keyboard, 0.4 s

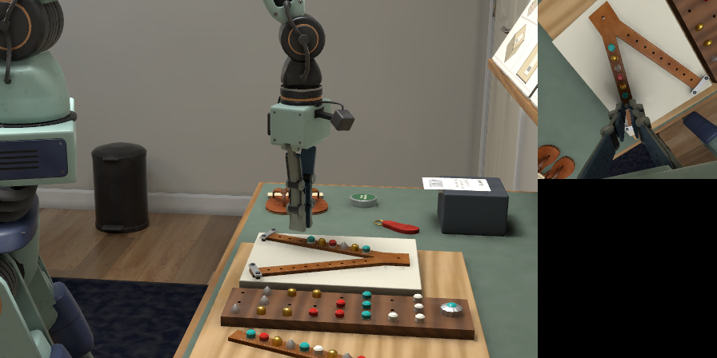R 51 421 1282, 1 100 0, -47 1 -88, 11. Base. Camera 498, 0 27 96, 100 0 0

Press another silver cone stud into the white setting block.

> f3 x11
